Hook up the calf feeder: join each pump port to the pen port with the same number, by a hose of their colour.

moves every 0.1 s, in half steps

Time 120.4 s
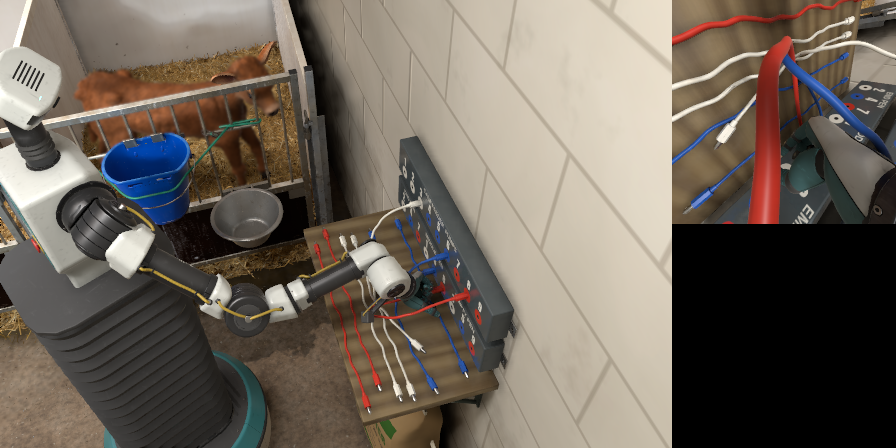C548 R547816462574564481477551583008t515530624i515564626m506543574r490540566l478539559e441774437

hold
Rt500504500i501494499
R496496500
Rt499504500i500495500
Rt500503499i500497499
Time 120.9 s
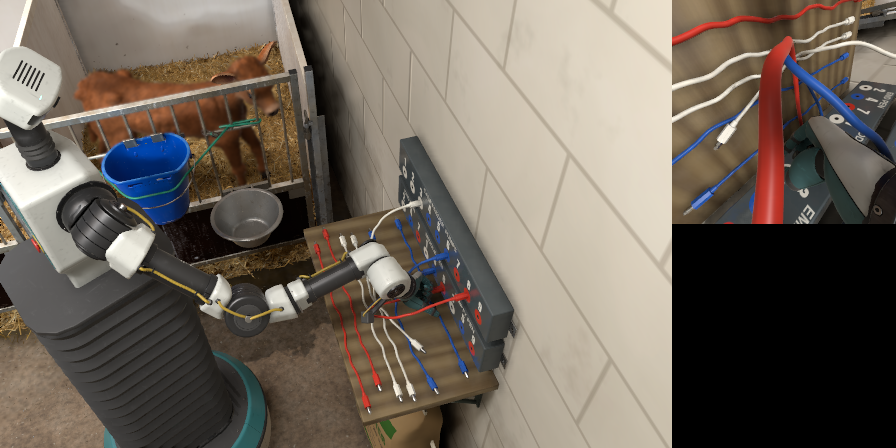C548 R547817462574564481477551583002t515534624i516558625m506543574r490540566l478539559e441774437

Rt500501500i500499500
Rt500505498i501494498
Rt501513496i502486495m500500497r500500497l501501498
R500496502t500501500i500499500m500500501r500499500l501500500
R504494502t500501500i500501500m500500498r500500498l501501498
R506494502t500499502i500501502m500500502r500500502l500500501
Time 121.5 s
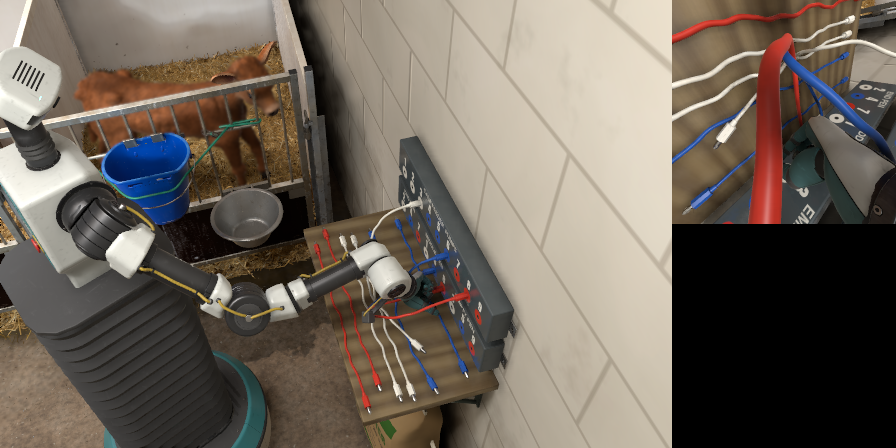C548 R548816462574564481477551583000t515539623i517553624m506543573r490540565l479539558e442773438

R506494502t500500502m500500501
R508492504t500502501i500498501
R508492504t500503500
R510492505t500509497i501491497m500500499r500500499
R510494503t502518493i503482492m500500497r500500497l500500498
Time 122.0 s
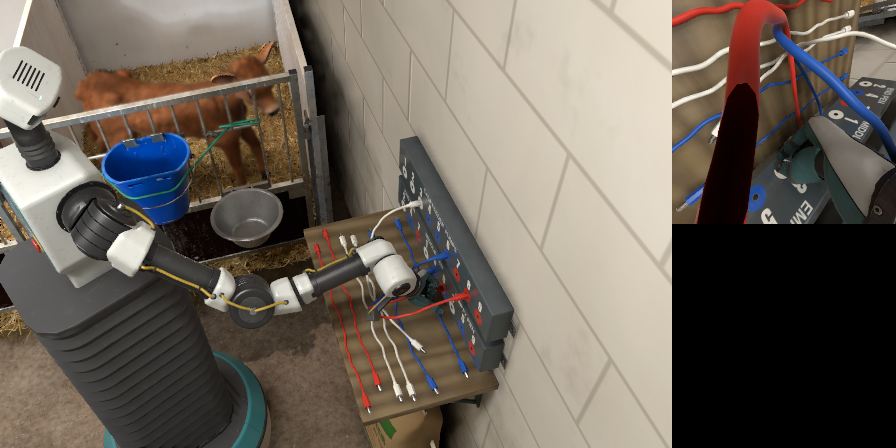C548 R551816463574565481477551583000t515541625i516552626m506543574r490540566l479539559e444771441

R510492503t501514495i502486495l501500497
R508494502t501504499i500496499m500500497r500500497l501501497
R506494502t501503499m500500497r500500497l501501497
R504496502m500500497r500500497
Rm500500497r500501498l500501498
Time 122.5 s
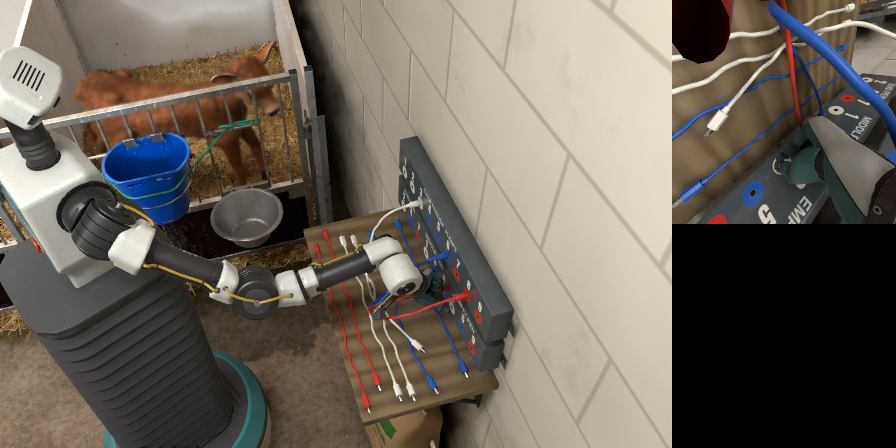C548 R553815463574564481477551583000t515540625i517551626m506543569r490540562l479540555e447768445

Ri501496499m500500499
Rl500500501
Rl500499501
Rt500504498
Ri500497499
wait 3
R494494500i501498499
hold
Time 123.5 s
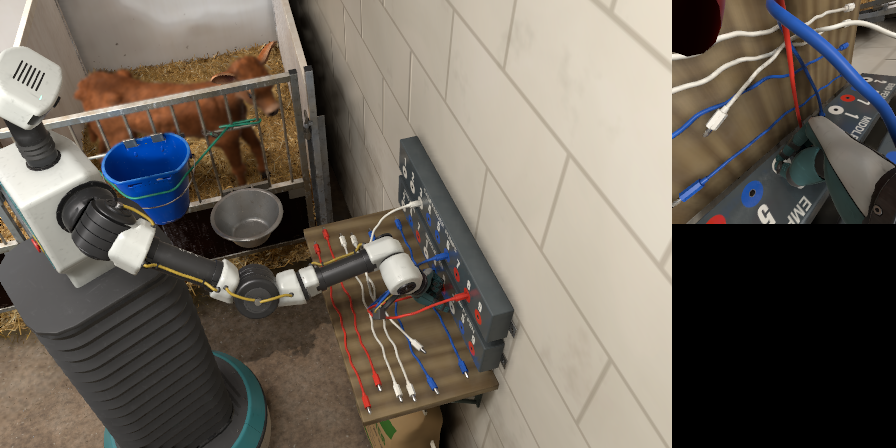C548 R554815463574564481477551583000t514539624i518550625m506543568r490541560l478540555e447768445

Rt501504498
Rt501504499i500501500m500500501r500500501
Ri500500499m500500502l501500501
Rm500500501
Rt500505498i500501500
Rt500501499i500504501m500500501r500500501l500500501
Rt500494500i499512502m500500503r500500502l500500502
Rt500489500i498518502m500500505l500499503
Rt500490500i497517501r500500502
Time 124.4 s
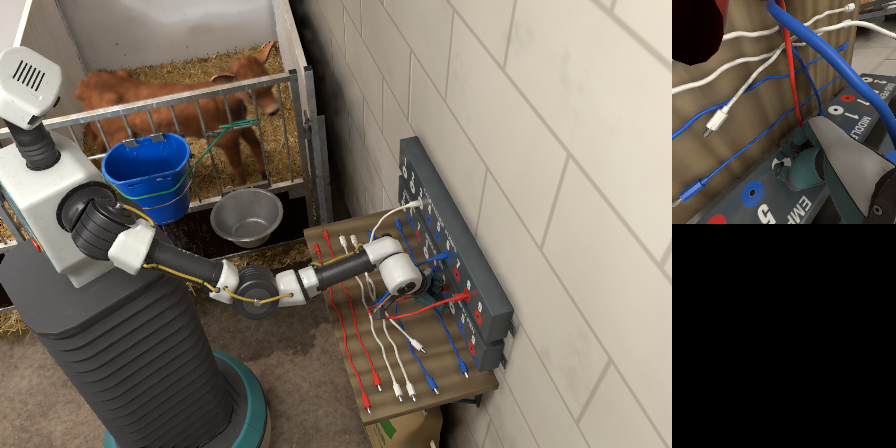C548 R553815463574564481477551583003t514533624i517558627m506543572r490541563l479539558e447768445

Ri498509499r500500502
Rt500498500i499503499r500500502l500500501
hold
Rt501501500
hold
Rt500501500
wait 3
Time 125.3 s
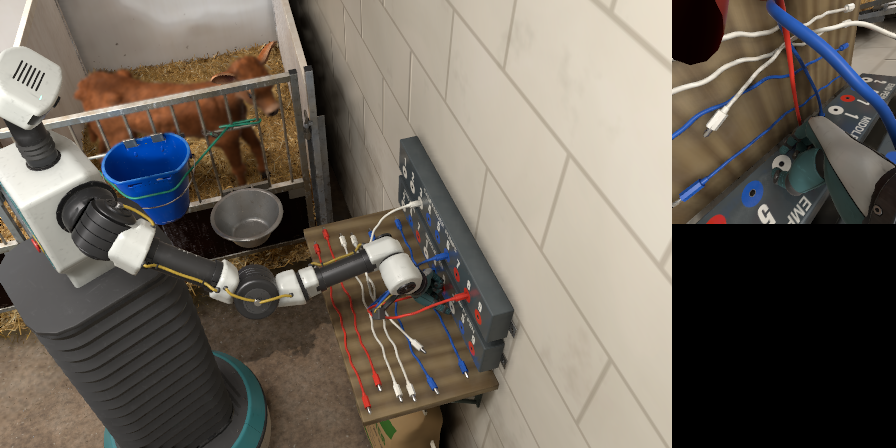C548 R553815463574564481477551583012t515528624i515566626m506544574r490541565l478539559e447768445

R489482489502504498500
R477466481502508498500
R466442470506514496500
R462424470510520495500
R460412470514528495500
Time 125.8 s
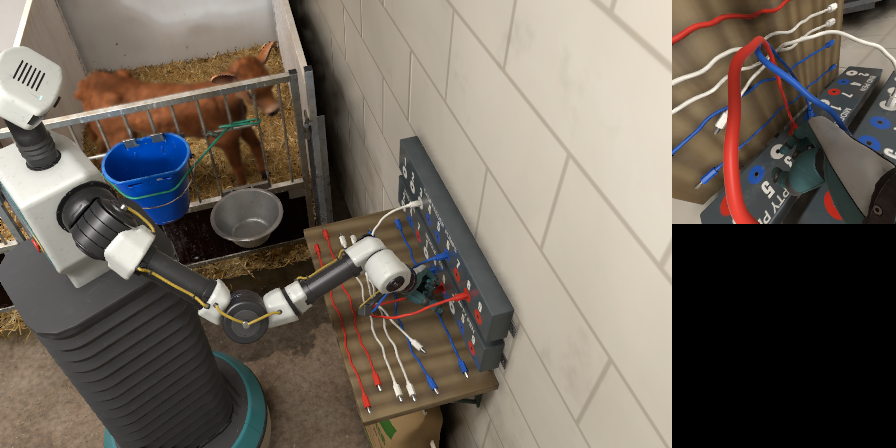C548 R547804457574563476488547588012t515528624i515566626m506544574r490541565l478539559e442771431

R461410476516532495500
R463408478516536495500
R465408480514536495500
R467408482512536493500
R469412484510538493500
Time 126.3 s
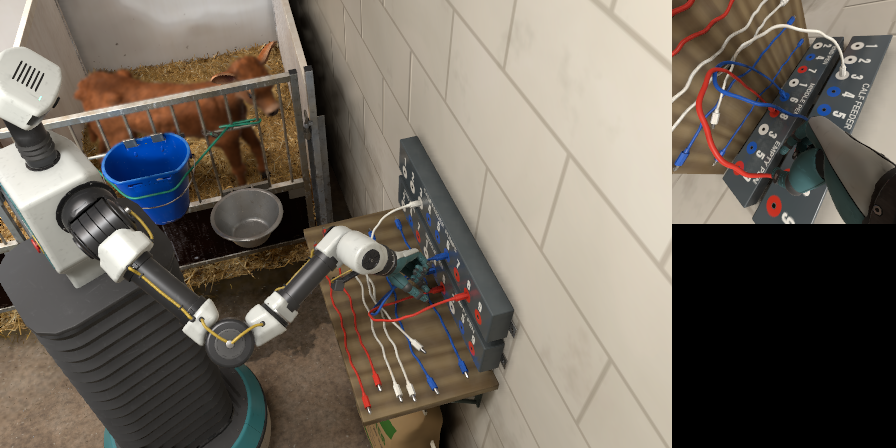C548 R539782451568563462518536592012t515528624i515566626m506544574r490541565l478539559e438764412

R475430489513536491500
R482454495515534489500
R490504499517534489500
R494550504518534493500
R498584504520532493500
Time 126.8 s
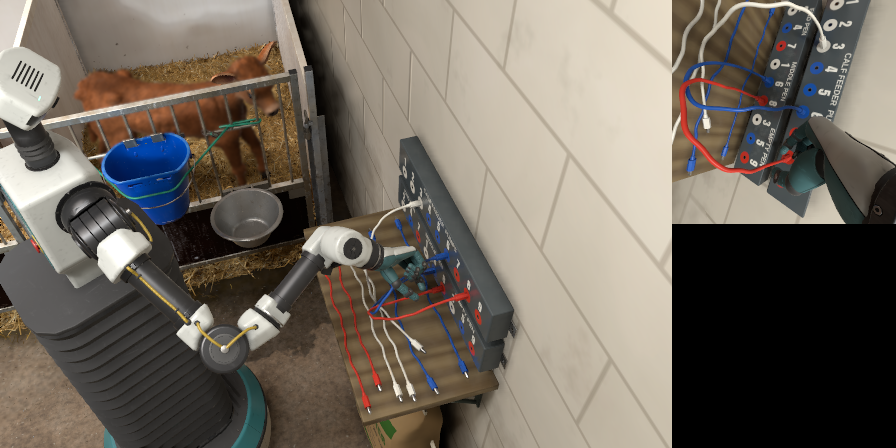C548 R535781450559565452547520586012t515528624i515566626m506544574r490541565l478539559e435765408

R502592504520532491500
R502596502519532491500
R500596504517532491500
R498600502515532491500
R500600502512528493500t500501500
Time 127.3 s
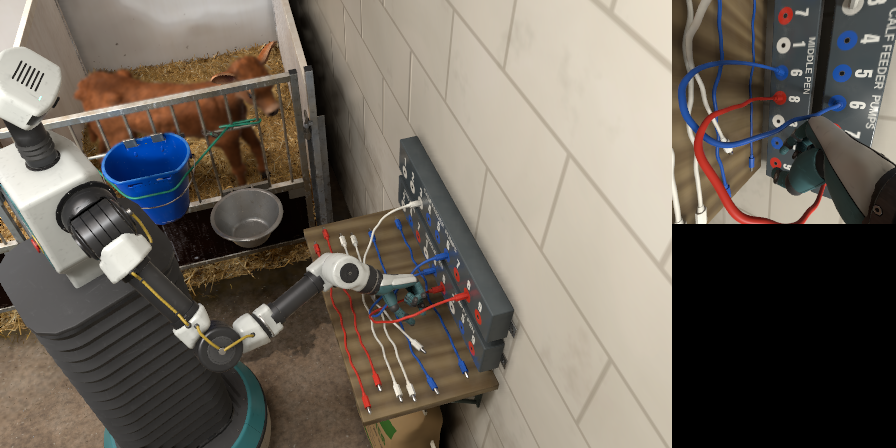C548 R536804450551568448568505573012t515528624i515566626m506544574r490541565l478539559e427782420

R500590502508520494500i499499499
R500572502504510496500
R498550502
R496528500
R496510502i500501500
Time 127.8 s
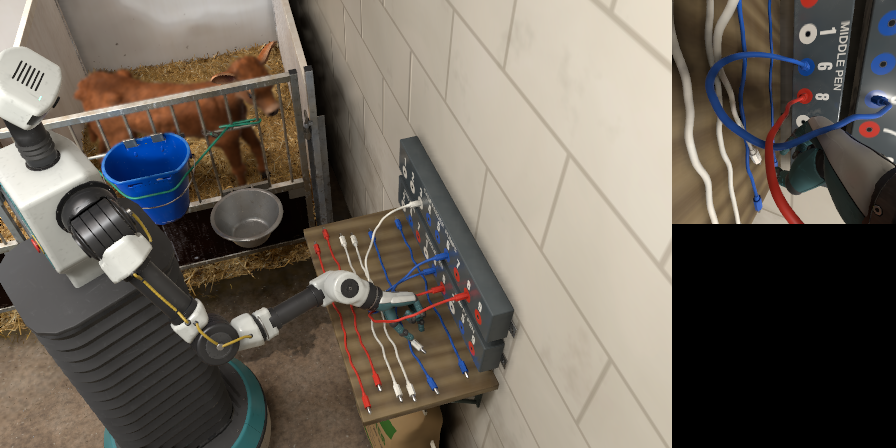C548 R536821450548569446575500566010t515529624i515565625m506544574r490541565l478539559e423788428

hold
hold
hold
R500496500500502500500
R502498498t500497500i500503500
R510506493502500502500
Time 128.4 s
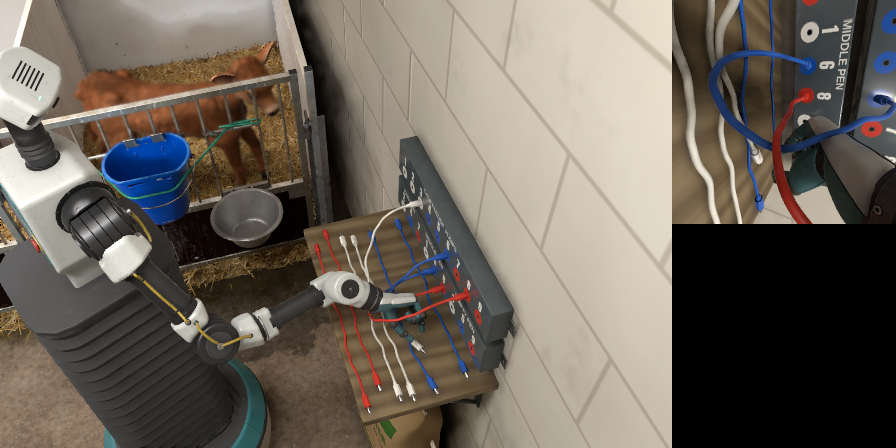C548 R536822450547570446575500566013t515527624i515567625m506544574r490541565l478539559e423788429

R523516485504500504500
R529522481506500504500
R529526481506500504500
R517530489
R506530496
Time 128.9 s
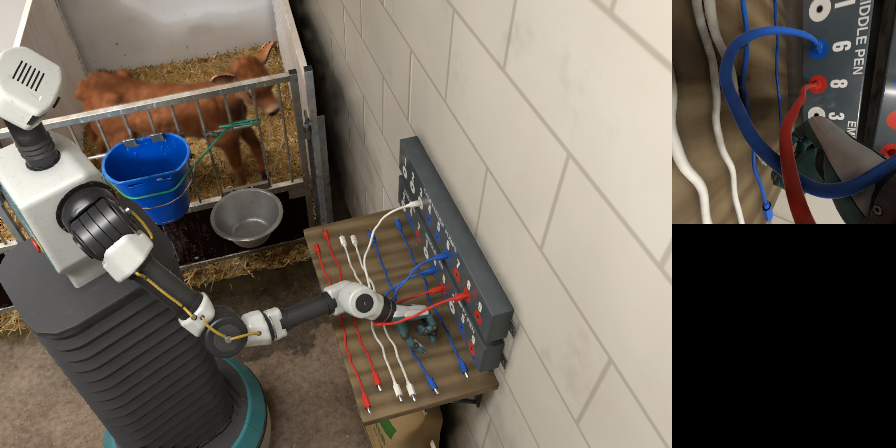C548 R542828446545573449575500566015t515526624i515568625m506544574r490541565l478539559e427786432

R498520502
hold
R504498506
R509496513
R513496517
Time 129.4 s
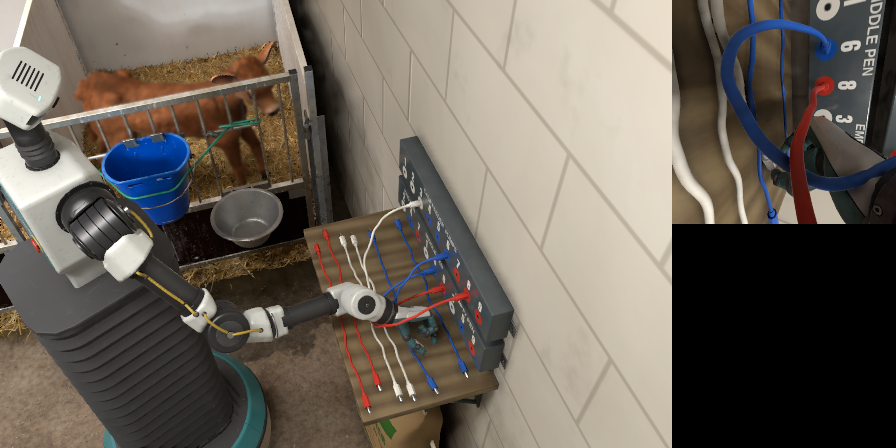C548 R544831448545573449575500566015t515526624i515568625m506544574r490541565l478539559e428786435

R513496517
R513496515
R513494515i500497500
R504484506t501508499i501494499m500500499
R494474500t502520495i502483495m500500497r500500498l501500498
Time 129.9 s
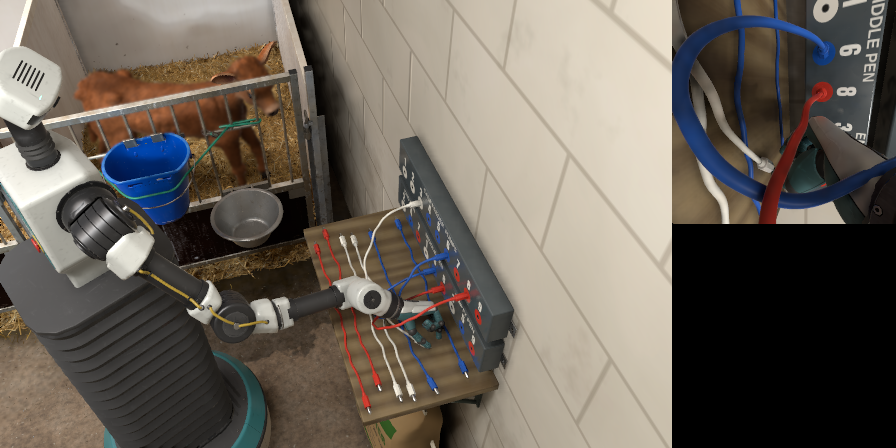C548 R547830450545573449575500566008t515530624i516564624m506543574r490541565l479539559e431785440

R484468499t503530489i504474489m500500497r500500497l501500497
R476472507498500498500t500495502i499506502m500500501r500499501l500500501
R469468512494500496500t499486504r500500502l500500502
R465468514492500496500
R471472515494500496500i499504501m500500501r500500501
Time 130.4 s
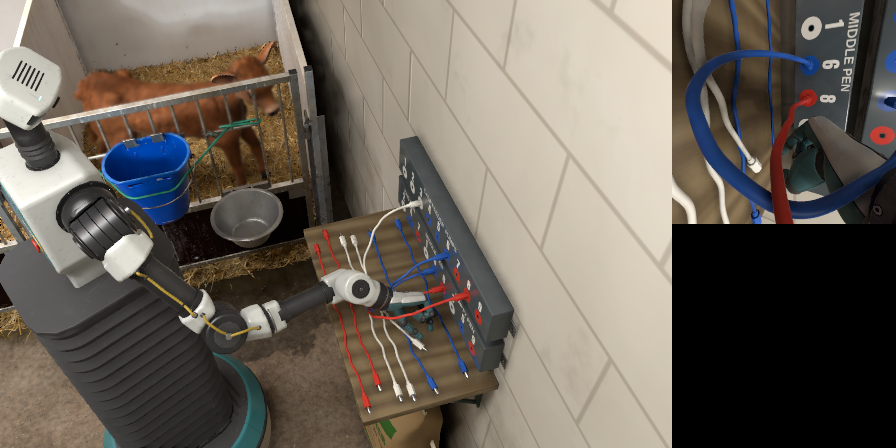C548 R541823452547570446575500566010t515530624i516565625m506544574r490541566l479539560e427787435

R481482509
R490488505
hold
hold
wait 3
R500498502
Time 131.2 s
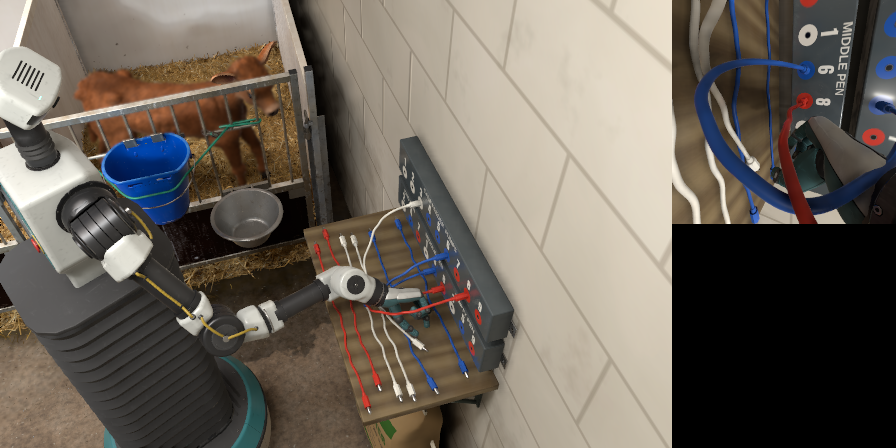C548 R539822453547570446575500566011t515528624i515566626m506544574r490540566l479539560e425788434

hold
hold
hold
R487518489500492500500
R479540483500486500500
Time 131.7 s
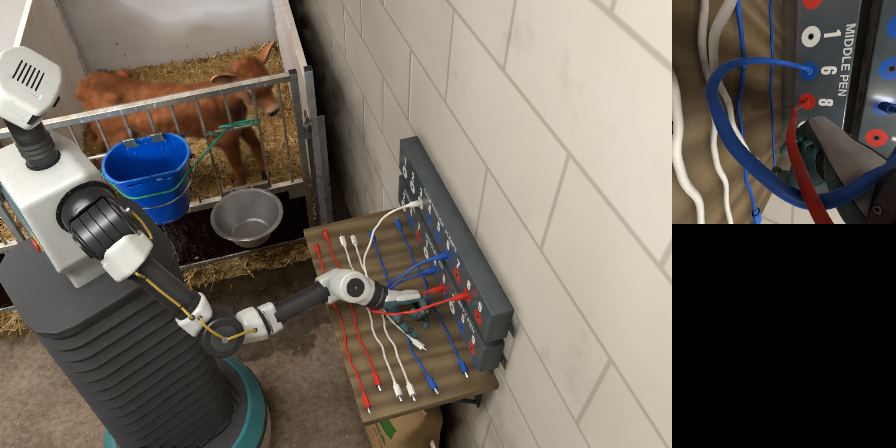C548 R538825452549570448573501569011t515528624i515566626m506544574r490540566l479539560e425788433

R483544483500488500500
R494530498500494498500
R504516508
R509504517
R511496517
